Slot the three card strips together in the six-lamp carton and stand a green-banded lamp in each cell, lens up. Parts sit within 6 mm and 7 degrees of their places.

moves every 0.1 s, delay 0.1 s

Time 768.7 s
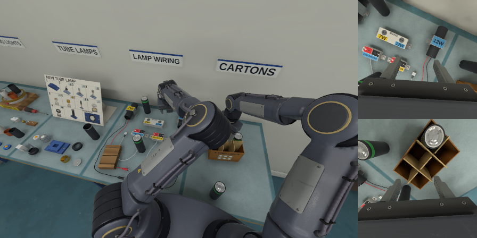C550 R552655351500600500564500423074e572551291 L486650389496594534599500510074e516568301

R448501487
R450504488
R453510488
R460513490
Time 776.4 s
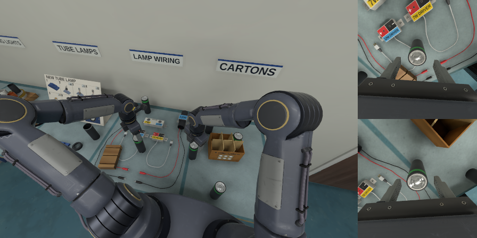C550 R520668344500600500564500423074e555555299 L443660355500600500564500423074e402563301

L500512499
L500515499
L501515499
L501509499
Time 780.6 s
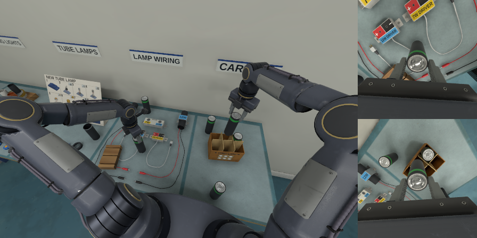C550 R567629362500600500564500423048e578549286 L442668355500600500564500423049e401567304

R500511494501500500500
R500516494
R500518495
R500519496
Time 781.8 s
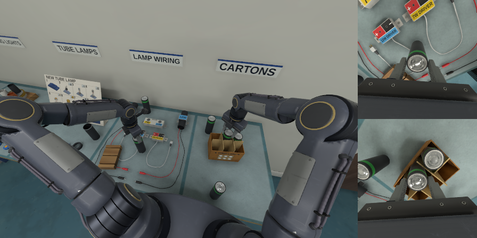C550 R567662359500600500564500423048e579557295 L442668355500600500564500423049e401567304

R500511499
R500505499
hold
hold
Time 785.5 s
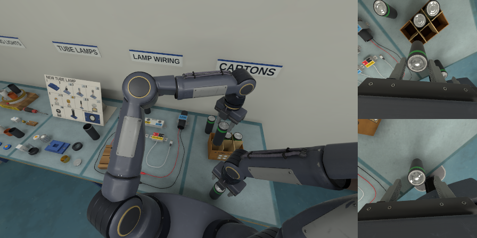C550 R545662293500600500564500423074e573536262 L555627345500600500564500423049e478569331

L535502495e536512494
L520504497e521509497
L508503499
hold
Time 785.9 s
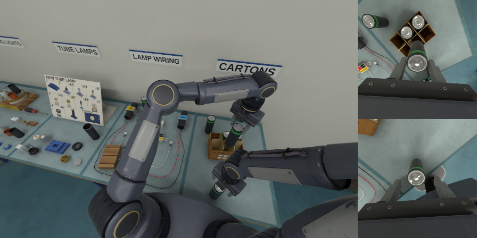C550 R545662293500600500564500423074e573536262 L566629344500600500564500423049e489573330

hold
hold
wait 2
R498500500 L498499500
L497499500
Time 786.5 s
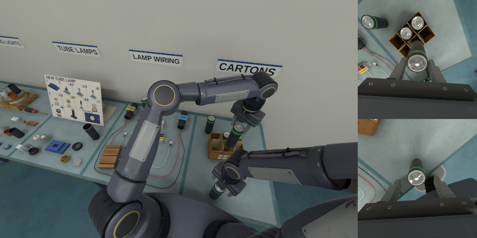C550 R545662293500600500564500423074e573536263 L566629344500600500564500423049e489573330

hold
hold
hold
R499505499 L499505500
R499511499 L499512501
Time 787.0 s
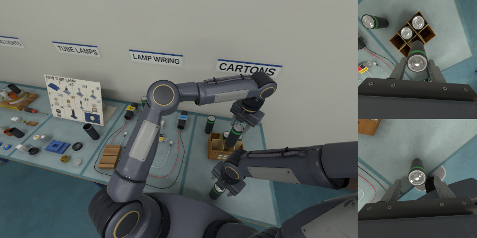C550 R545662293500600500564500423074e573536263 L565629344500600500564500423049e488573330

R499513499 L499516502
R499512499 L500518502
R499507499 L500519502
L499520502
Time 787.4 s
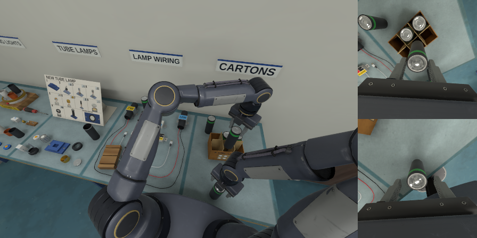C550 R545668292500600500564500423074e569538270 L566637345500600500564500423049e489576332

L499527501
L499533500501501500500e501516508
L499539499
L499541498500500500500
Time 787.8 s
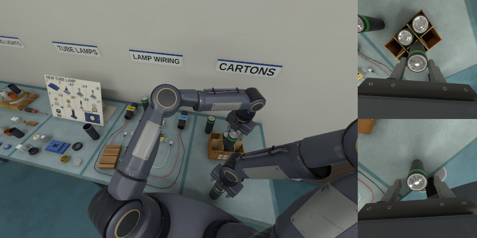C550 R545668293500600500564500423074e569538270 L566650346500600501563501423049e489582335

L498537497
L499533499
L499527502
L500515501500500499504
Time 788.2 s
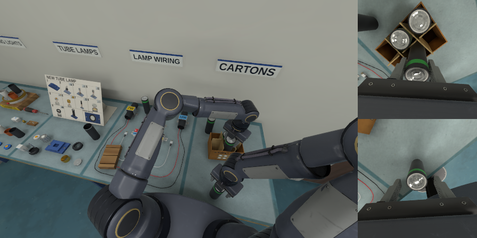C550 R545668293500600500564500423074e569538271 L565665345499600500564500423048e490587337

L499502500
hold
L499498500
hold
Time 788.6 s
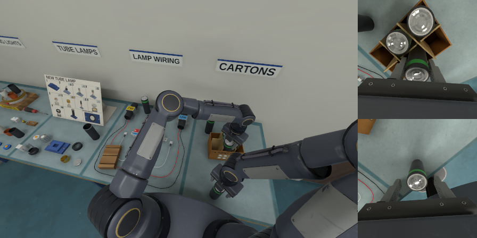C550 R545668293500600500564500423074e569538270 L565667345500600500563500423048e490588337

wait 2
L500497500500500502500
L500495501498500504500
L501493501497500505500
L502492501496500505500
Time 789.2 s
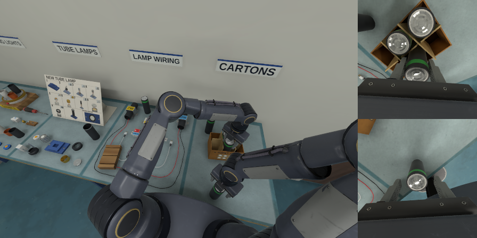C550 R545668293500600500564500423074e569538270 L566665346495600497563500423048e493589336

R499500499 L501490500497500504500
L500487499
L499484499499500501500
L499481499e500497499
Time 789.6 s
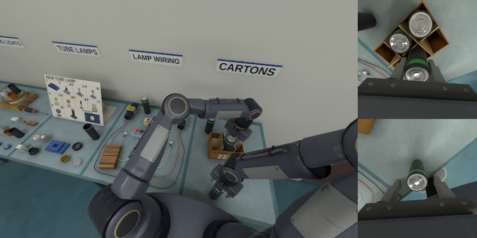C550 R544668293500600500564500423074e569538270 L566660346491599493563500423048e496588334

L499475499
L499469500
L499466499
L499467499
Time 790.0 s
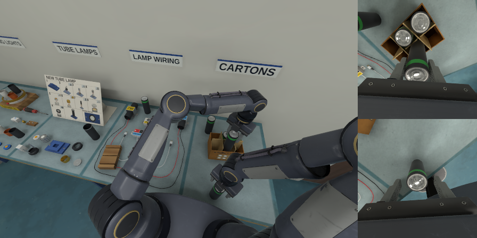C550 R544668293500600500564500423074e569538270 L566650346491599493564500423048e495585333

L499467499
L499468499
L500472499
L499481499
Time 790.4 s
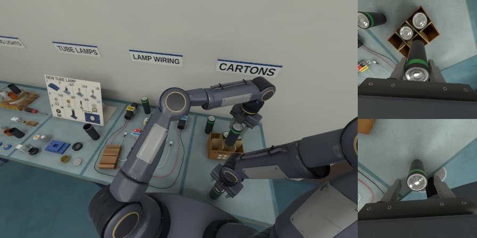C550 R544668293500600500564500423074e569538271 L566635346491599493564500423048e496578329

L499489499
hold
hold
hold
hold
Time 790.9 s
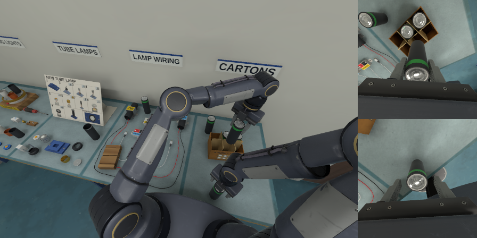C550 R544668293500600500564500423074e569538271 L566632346491599493563500423048e496577328

L491499503e492502505
L482499507
L468498512
L458498516
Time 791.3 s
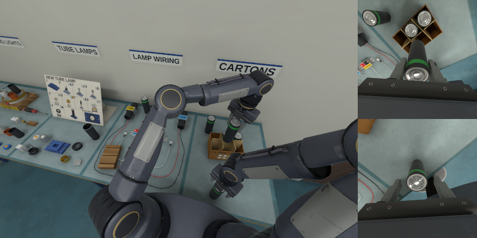C550 R544668293500600500564500423074e569538270 L559632349491599493563500423048e489576332

L451499519e456492513
L450500520500500501500e456494510
L450503520e458495508
L454509517e462498506
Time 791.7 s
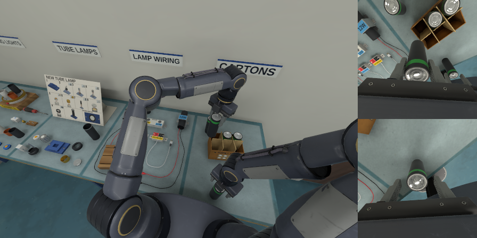C550 R545668293500600500564500423074e569538270 L538633358491599493563501423048e470573336

L463523514e470505507
L473537510e479512508
L486547505e490518510
L495550501e499521511
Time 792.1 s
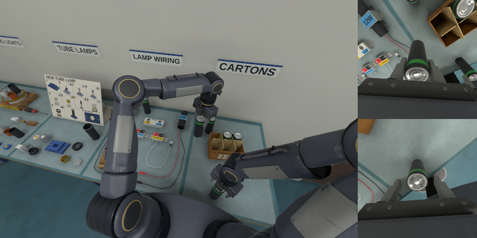C550 R545668293500600500564500423074e569538270 L526648363490599493563501423048e460577339

L499549499500500500500e503523511
L500546499
L500535499
L500523499
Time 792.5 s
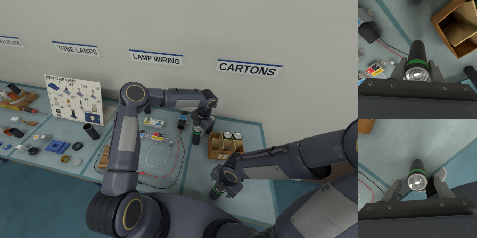C550 R545668292500600500564500423074e569538270 L526668363490599493563501423048e461586343

L500510499
hold
hold
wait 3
L500498499
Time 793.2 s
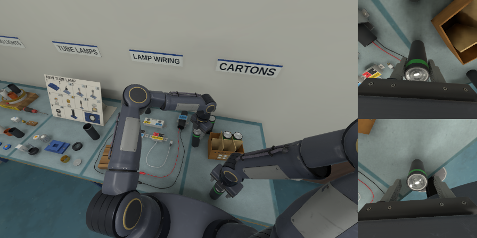C550 R545668293500600500564500423074e569538270 L526671363490599493563501423048e461587344

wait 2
L500499499
hold
L500500499
L500505499
L500510499
L500510499
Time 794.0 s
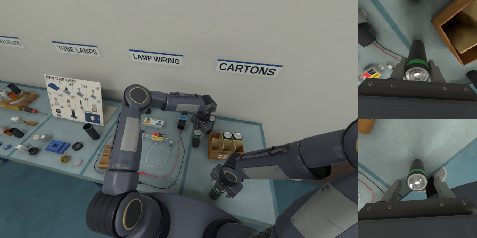C550 R545668293500600500564500423074e569538270 L526674363490599493563501423048e462588344

L500508499500500500500
L499504499
hold
hold
